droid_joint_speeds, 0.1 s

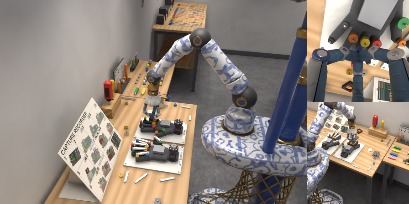R joints 18 40 6 104 -7 37 -91, 508 -115 95, -1 -1 -100, 13 99 -1, 0, tips 0 -6 132, 7 5 132, -6 4 131. Torso joints 591. Base. Camera 289 1164 1013, 14 -83 -54, -98 -18 3

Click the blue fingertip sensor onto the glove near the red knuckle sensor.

[-0.35, 0.31, -0.01, -0.47, -0.01, 0.16, 0.32, 0.98, 0.000, 0.000, 0.000, 0.000, 0.000, 0.000, 0.000, 0.000, 0.000, 0.000, 0.000, 0.000, 0.00]
